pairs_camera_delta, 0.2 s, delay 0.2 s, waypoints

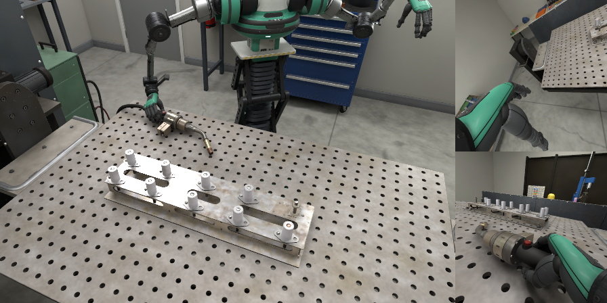R -317 -163 1576, 47 87 18, -24 32 -92, 26, tips 18 29 123, 18 78 125, 4 63 124, -13 70 121, -27 73 109. L 731 -492 1296, 0 77 64, -26 -62 74, 96, tips 15 12 123, 21 -106 124, 4 -106 125, -13 -107 122, -28 -104 102. Base. Camera 916, 0 -77 -64

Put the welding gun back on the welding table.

R: position x=+1 y=-2 z=-1 rotation rx=-0.3 ry=+0.0 rz=-0.2 grip=+52 thumb thumb_x=-2 thumb_y=-23 thumb_z=+2 index index_x=+3 index_y=+28 index_z=-1 middle middle_x=+0 middle_y=+28 middle_z=+0 ring ring_x=+0 ring_y=+18 ring_z=+1 little little_x=+0 little_y=+17 little_z=+0 | L: position x=+1 y=-1 z=+1 rotation rx=+0.0 ry=-0.1 rz=+0.0 | base forward=+0 left=+0 turn_left=+0.0
